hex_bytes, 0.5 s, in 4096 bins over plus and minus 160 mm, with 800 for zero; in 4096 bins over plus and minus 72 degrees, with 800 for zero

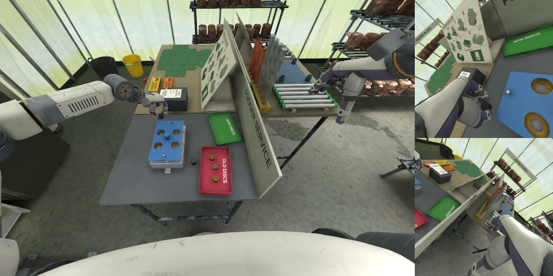R 307 246 306, 0 100 0, -10 0 99, 96, tips 15 -12 123, 21 106 124, 4 106 125, -13 107 122, -28 104 102. L -215 476 507, 0 100 1, -60 1 -80, 15, tips 15 -29 124, 23 -58 125, 6 -61 125, -10 -40 63, -21 -39 57. Base. Head -6 52. Camera 557, 0 79 61, 100 0 0

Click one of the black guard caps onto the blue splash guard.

800800800800800800000800800800800800800800800800800800800800800800AFD8416FE800800800FFF8087A17E17F78477E78028347EB8018007C77FD7F87CC800800800800800
